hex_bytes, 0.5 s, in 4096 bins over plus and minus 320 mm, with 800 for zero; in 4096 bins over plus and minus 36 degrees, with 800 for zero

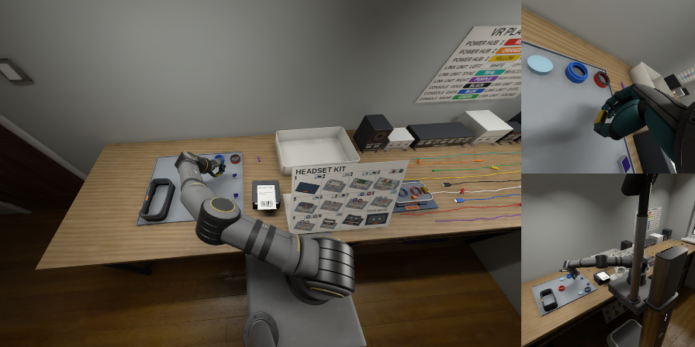R -201 687 485, 0 100 0, 66 0 75, 21, tips 13 22 104, 18 57 105, 3 54 105. Base. Head -5 55. Camera 1540, 0 82 57, 100 0 0

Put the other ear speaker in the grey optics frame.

7FD8037FE800800800EC98008008008008008008008008007935A1800800800
